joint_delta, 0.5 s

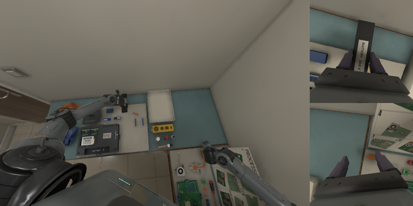R joints 45 57 -97 106 -38 -61 -21, 367 -345 178, 35 -31 -88, -64 -77 1, 80. L joints 14 46 -45 70 -28 -39 -77, 437 454 84, 27 21 -94, 57 -82 -3, 49. Torso joints 708. Base. Head 25 68. Camera 212 24 1015, 34 16 -93, 42 -91 0

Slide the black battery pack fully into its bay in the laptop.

R500500501500499500501500 L363577576698481391680491 B500500500
